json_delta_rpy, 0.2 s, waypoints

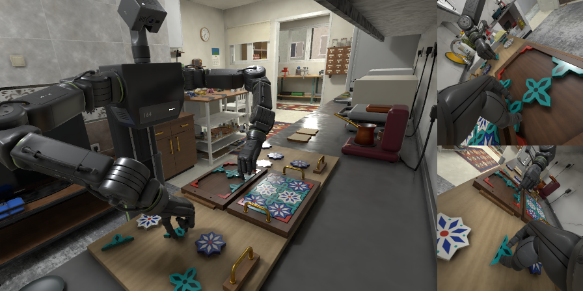R 497 -271 929, 0 0 -100, 25 97 0, 8, tips 13 24 105, 13 52 106, 6 37 60, -9 34 53, -18 33 48. L 495 34 946, 4 0 -100, -2 100 0, 17, tips 13 -18 105, 13 -60 106, 5 -37 60, -8 -34 53, -18 -34 47. Base. Camera 844 -537 1294, -59 73 -34, 79 61 -5

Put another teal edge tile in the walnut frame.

{"right": {"position": {"x": -10.6, "y": 29.8, "z": 20.0}, "rotation": {"roll": -0.1, "pitch": -0.1, "yaw": -0.5}, "grip": 0.00, "thumb": {"thumb_x": 0.5, "thumb_y": 5.9, "thumb_z": -1.4}, "index": {"index_x": 0.8, "index_y": -6.1, "index_z": -1.8}, "middle": {"middle_x": 0.0, "middle_y": 0.0, "middle_z": -1.5}, "ring": {"ring_x": -0.1, "ring_y": 0.1, "ring_z": -0.4}, "little": {"little_x": -0.3, "little_y": 1.1, "little_z": -1.8}}, "left": {"position": {"x": -24.6, "y": 31.5, "z": 20.0}, "rotation": {"roll": 0.4, "pitch": 0.4, "yaw": 11.8}, "grip": 0.23, "thumb": {"thumb_x": 0.1, "thumb_y": 0.8, "thumb_z": 0.0}, "index": {"index_x": 0.0, "index_y": -0.5, "index_z": 0.0}, "middle": {"middle_x": 0.0, "middle_y": 0.0, "middle_z": 1.8}, "ring": {"ring_x": 0.0, "ring_y": 0.5, "ring_z": 2.8}, "little": {"little_x": 0.1, "little_y": 0.0, "little_z": 0.6}}, "base": {"forward": -0.2, "left": 0.3, "turn_left": 0.0}}
